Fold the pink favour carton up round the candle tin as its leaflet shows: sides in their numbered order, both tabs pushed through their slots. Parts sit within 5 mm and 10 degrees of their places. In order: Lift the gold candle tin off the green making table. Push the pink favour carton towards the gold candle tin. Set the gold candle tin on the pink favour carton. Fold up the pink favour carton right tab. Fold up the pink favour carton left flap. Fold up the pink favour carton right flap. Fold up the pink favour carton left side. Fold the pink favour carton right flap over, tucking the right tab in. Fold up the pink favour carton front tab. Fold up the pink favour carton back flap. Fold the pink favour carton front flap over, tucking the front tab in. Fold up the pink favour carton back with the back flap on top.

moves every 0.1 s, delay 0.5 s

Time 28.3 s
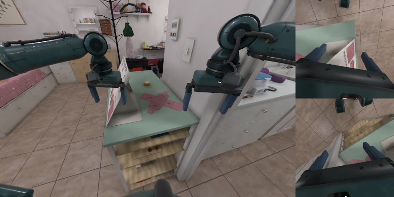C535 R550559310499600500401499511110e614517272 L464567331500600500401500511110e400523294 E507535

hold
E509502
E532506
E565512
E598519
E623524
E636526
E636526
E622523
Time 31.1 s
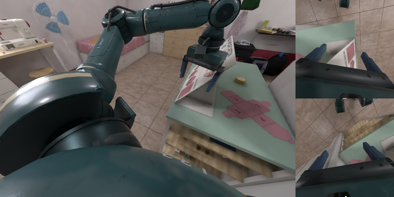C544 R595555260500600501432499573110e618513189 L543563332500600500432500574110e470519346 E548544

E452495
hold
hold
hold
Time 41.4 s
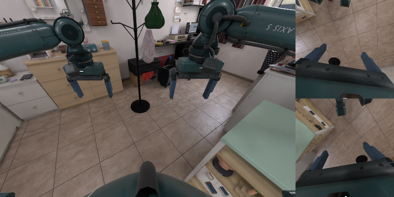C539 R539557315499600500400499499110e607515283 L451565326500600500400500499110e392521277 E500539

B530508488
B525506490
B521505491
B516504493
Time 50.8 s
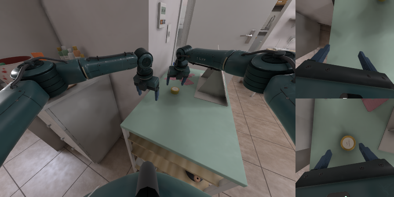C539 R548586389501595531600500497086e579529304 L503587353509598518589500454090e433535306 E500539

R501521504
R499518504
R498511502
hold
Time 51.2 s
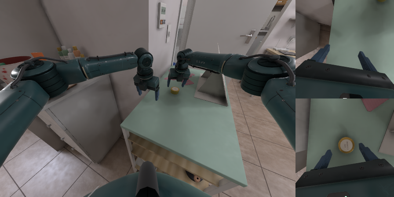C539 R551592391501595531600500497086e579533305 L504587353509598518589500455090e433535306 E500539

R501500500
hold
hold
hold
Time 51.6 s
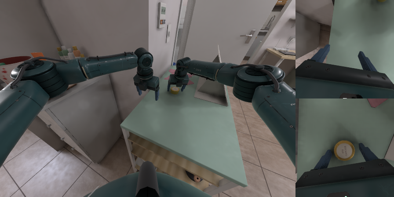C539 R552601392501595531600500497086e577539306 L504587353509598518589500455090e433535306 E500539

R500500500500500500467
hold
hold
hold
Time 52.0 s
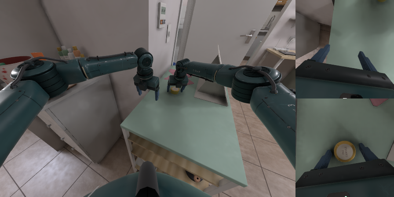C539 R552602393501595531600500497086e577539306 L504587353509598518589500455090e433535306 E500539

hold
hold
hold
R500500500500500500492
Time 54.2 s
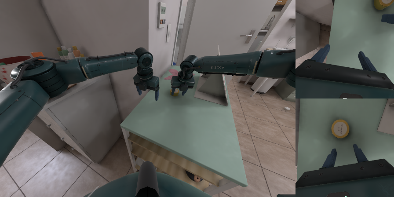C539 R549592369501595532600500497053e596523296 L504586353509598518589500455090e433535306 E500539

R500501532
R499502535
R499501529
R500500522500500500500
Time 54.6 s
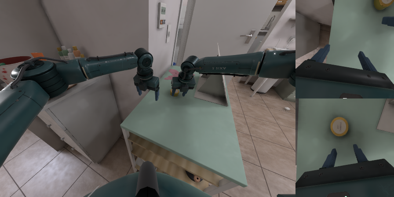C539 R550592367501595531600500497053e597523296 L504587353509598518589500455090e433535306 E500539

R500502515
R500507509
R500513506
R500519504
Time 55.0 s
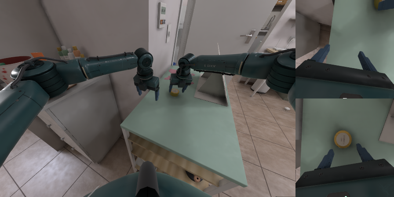C539 R550593378501595531600500497072e590527300 L504587353509598518589500455090e433535306 E500539

R500521502
R500514500
hold
R500500500
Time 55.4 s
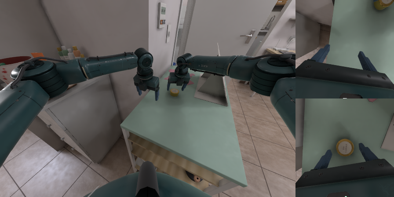C539 R549595385501595530600500497086e584531303 L504587353509598518589500455090e433535306 E500539

hold
R500500500500500500467
hold
hold
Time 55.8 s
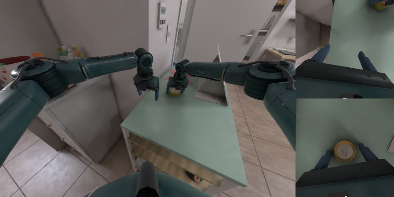C539 R550602386501595531600500497086e582535304 L504587353509598518589500455090e433535306 E500539

hold
hold
hold
hold
R500500500500500500492
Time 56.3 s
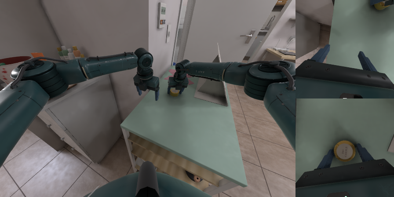C539 R550602386501595531600500496068e583535304 L504587353509598518589500455090e433535306 E500539

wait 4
R497487496
R494475491
R494477486
R496486481
R500493470
R505496459e530482482
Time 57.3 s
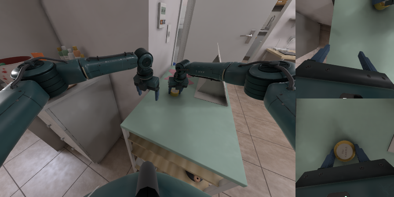C539 R550602386501595531600500496059e583535304 L504587353509598518589500455090e433535306 E500539

R510498453e533482478
R514499451
R519499454
R523499457
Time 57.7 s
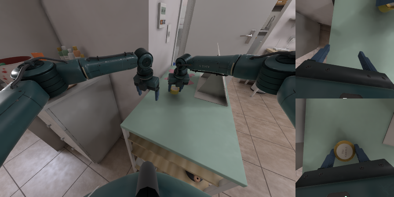C539 R547593380501595531600500496059e587528302 L504587353509598518589500455090e433535306 E500539

R526500462
R527501467
R529502468
R529502467500500500500e532516465
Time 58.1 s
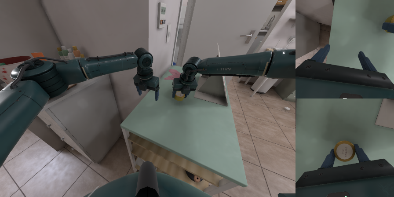C539 R550592363501595531600500497059e601521292 L504587353509598518589500455090e433535306 E500539

R528502468
R529503468
R528504469
R526504472e519526462
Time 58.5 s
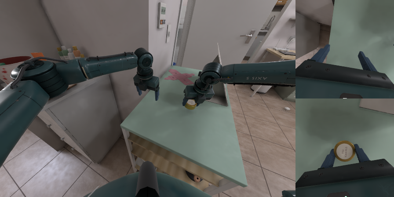C539 R562592343501595531600500497059e616521279 L504587353509598518589500455090e433535306 E500539

R517502482e511518475
R506501494
hold
hold
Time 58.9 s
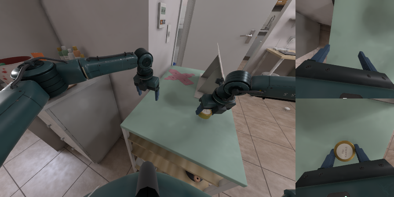C539 R575594329501595531600500497059e630529263 L504587353509598518589500455090e433535306 E500539

L515501512505500497500
L529503524510500495500
L534505528512500494500
L533504528513500493500
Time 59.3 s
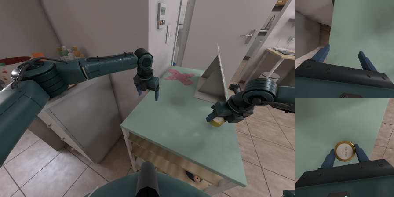C539 R582595321501595531600500497059e635536251 L504587353509598518589500455090e433536306 E500539

L533503528513500493500
L534504528513500494500
L534504528513500494500
L534503528513500493500
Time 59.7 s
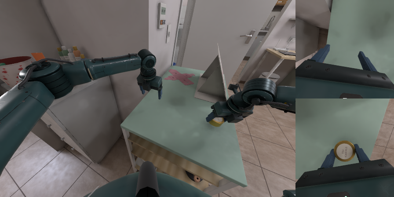C539 R582595321501595531600500497059e635535252 L510587358513596525589500455090e438537307 E500539

L533503527512500493500
L531503525512500494500
L519502516508500496500
L506500506
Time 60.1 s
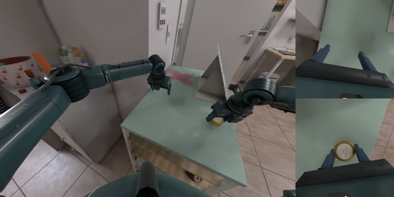C539 R582595321501595531600500497059e635535252 L524589370521588543589500455090e449541307 E500539

hold
hold
hold
R498500501 L496500501 B500500498
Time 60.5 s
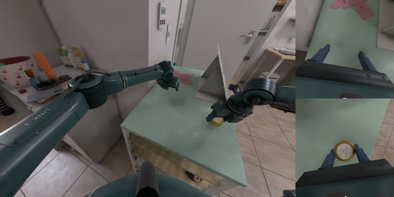C539 R582595321501595531600500497059e635535252 L539591382529576557589500455090e463545306 E500539

R495500503500499500500 L491500502500499500500e492496502 B500500494
R492499506500497500500 L487500502500497500500 B501500489
R489499507500497500500 L484500502500497500500 B501500485
R487500508500497500500 L480500503500497500500 B501500483
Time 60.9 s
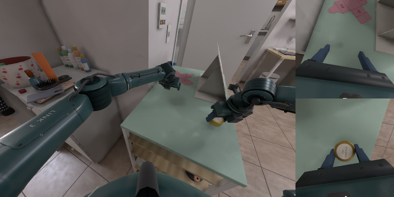C539 R582595321501595531600500497059e635535252 L540591384530575559589500455090e464546305 E500539

R486500509500496500500 L478500503500496500500 B501500481
R486500509500496500500 L478500503500496500500 B501500480
R486500508500496500500 L478500502500496500500 B501500481
R486499507501496501500 L479500502500496500500 B501500483
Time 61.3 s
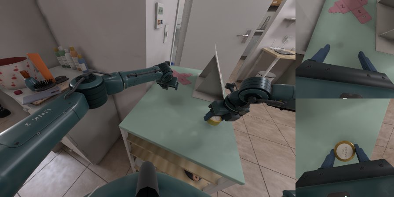C539 R579595323500595531600500499059e634534255 L536591384529574560590500457090e461545306 E500539

R489500506501497501500 L482500501500497500500 B501500485
R492500505500498500500 L487500501500498500500 B501500487
R494500503 L492500501 B500500492
R497500501500499500500 L495500500 B500500497
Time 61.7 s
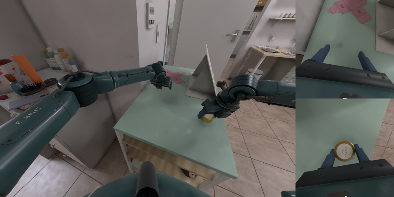C539 R573595326499595530600500505059e630532262 L526591386525574562593500462090e452544307 E500539

R498499500 B500500499
R498499501 L498500500500499500500 B500500498
R497500501500499500500 L496500501 B500500497
R496500502e497496504 L494500501500499500500 B500500495
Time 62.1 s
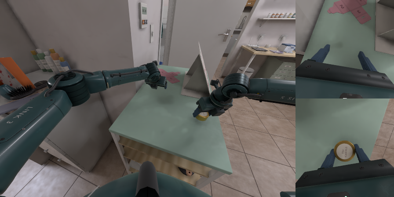C539 R569595329497595531600500509059e628530266 L519590386523574563594500466090e446544307 E500539

R495500503500499500500e496494505 L492500500500499500500 B501500493
R495500503500498500500 L491501500500498500500 B501500492
R493500503500498500500 L490501500499498500500 B501500491
R492499504500498500500 L488500500499498500500e493495500 B500500490
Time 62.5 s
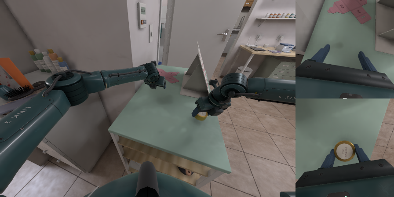C539 R568595329497595531600500510059e628530267 L518590386522574563594500467090e445544307 E500539

R491500504500498500500 L486499500500498500500 B500500489
R490500504500497500500 L485499500500497500500 B501500488
R489500505500497500500 L484500500500497500500 B501500486
R488500505500497500500 L483501500500497500500 B501500485
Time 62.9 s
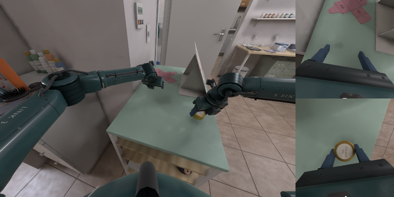C539 R565595330496595531599500512059e626529269 L514591386521574564595500469090e442544307 E500539

R488499505500497500500 L482500499500497501500 B501500485
R487499505500497500500 L481500499500497500500 B501500484
R487500505500497500500 L481500499500497500500 B501500484
R486500505500497500500 L481500499500497500500 B501500483
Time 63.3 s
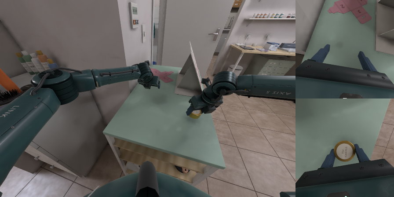C539 R561595332495595531599500516059e623528273 L508590386518574564596500473090e438542307 E500539

R486500505500496500500 L480500498500496500500 B501500483
R486500505500496501500 L480501498500496500500 B501500483
R485500504500497501500 L480500498500497500500 B501500483
R486500504500497500500e490495509 L480500498500497500500 B500500483
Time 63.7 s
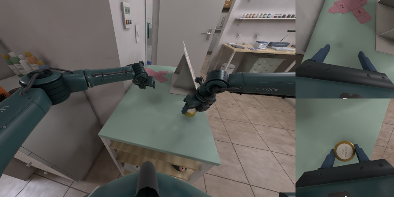C539 R556595335494595530598500521059e620527278 L500590386515574565597500477090e431542306 E500539

R486500504501496500500 L480500497500497500500 B500500483
R487499504501496500500 L481500497500496500500 B501500483
R487500503500497500500 L482500497500496500500 B501500484
R487500503499497500500 L483500497500497500500 B501500485
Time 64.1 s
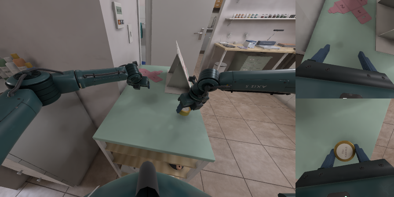C539 R549595337492595530597501526059e616526282 L491591385512574566598500483090e425542304 E500539

R488499503500497500500 L483499497500497500500 B501500486
R488500503 L484500497499498500500 B501500486
R489500503500498500500 L486500497499498500500 B501500487
R490499502500497500500 L487500497500498500500e492495496 B501500488
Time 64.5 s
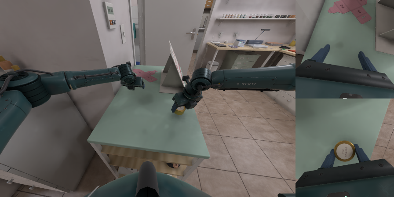C539 R543595339490595530595500531059e611525286 L482591384508574567599500488090e418541302 E500539

R492500501 L488500498500498500500e494496497 B500500490
R493500501500498500500 L490500498500498500500 B500500491
R493500501 L491500497500498500500 B500500492
R494500501500499500500 L493500498 B501501493
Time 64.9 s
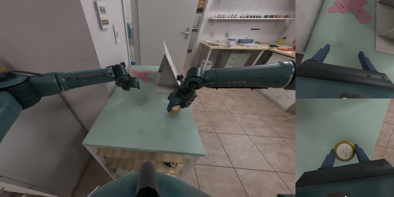C539 R538595340489595529594500534059e607525289 L475591382506575566600500492090e413541300 E500539

R496500501 L494500499500499500500 B501500495
R497499501500499500500 L496500499 B500500497
L498500499 B500500498
hold
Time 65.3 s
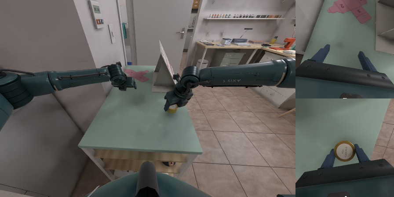C539 R534594341488595529593500538059e605525291 L470590381504574567600500495090e410540298 E500539

hold
R500500500
hold
hold
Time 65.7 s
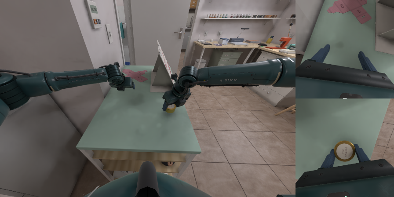C539 R532594341488595528592500539059e603525292 L468590380503574567600500496090e408540297 E500539

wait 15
L501501515501500500500
L502501530503500500500
L503502535503500500500
L503501535503500500500
L503501535504500500500
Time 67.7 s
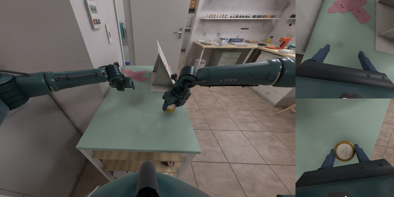C539 R532594341488595528592500539059e603525292 L468590381503574567600500496090e408540297 E500539

L503501533504499500500
L502500520
hold
hold
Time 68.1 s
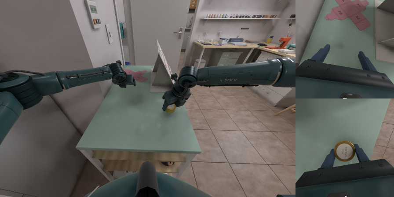C539 R532594341488595528592500539059e603525292 L468591393503572569600500496090e414542301 E500539

hold
hold
R499500500 L498500500 B500500499
R498500501 L496500500 B500500498
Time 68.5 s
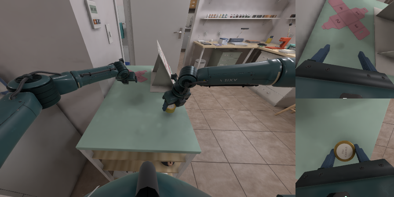C539 R532594341488595528592500539059e603525292 L469591404502570572600500497090e424544304 E500539

R496500501500499500500 L495501500 B500500496
R495500501 L493501499500499500500 B500500495
R494499502500498500500 L491500498500498500500 B499500494
R492499502500498500500 L489499498500498500500 B499499492
R491500502500498500500 L487499498500498500500 B499499490
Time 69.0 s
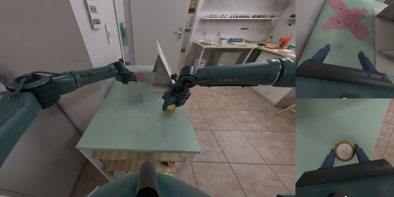C539 R532594341488595528592500539059e603525292 L469591404502569572600500497090e424544304 E500539

R491500503500498500500 L485500498500498500500 B500500489
R489500503500498500500 L484500498500498500500 B500500488
R487500503500497500500 L481500497500497500500 B499500486
R487500502500497500500 L481500496500497500500e488496494 B499499485
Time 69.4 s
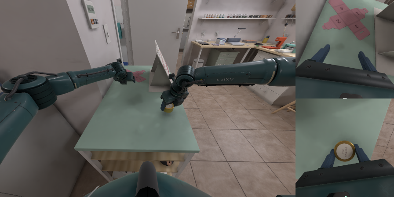C539 R530594342487595528591500541059e601525294 L465591403501569572600500499090e421544303 E500539

R485499503501497500500 L479500496500497500500 B499499484
R484500503500496501500 L478500496500497500500 B499499484
R483500503500496501500 L476500494500496500500 B499500482
R482500503500496500500 L474500493500496500500 B499500481
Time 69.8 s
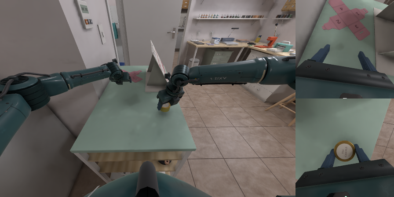C539 R525594343487595527590500544059e598525296 L459591402498569572600500502090e417544301 E500539

R482500503500496500500 L474500493500496500500 B498499480
R481500502500496500500 L473500493500496500500 B498499479
R480499502501496500500 L473499492500495500500 B499499478
R479499502500496500500 L471500491500495500500 B499499478
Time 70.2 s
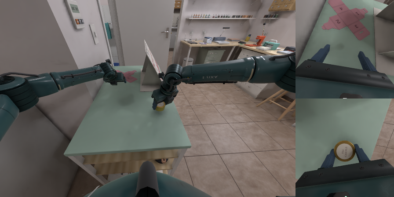C539 R518594344485595527587500549059e593525299 L449591400495569572600500507090e411543299 E500539

R479500502500496500500e483499505 L471501490499496500500 B498499478
R479500501500495500500e482499505 L470500489499495500500 B498499477
R478500501500495500500 L470500489500495500500 B499499477
R478500501500495501500 L470501489500495500500 B499500476
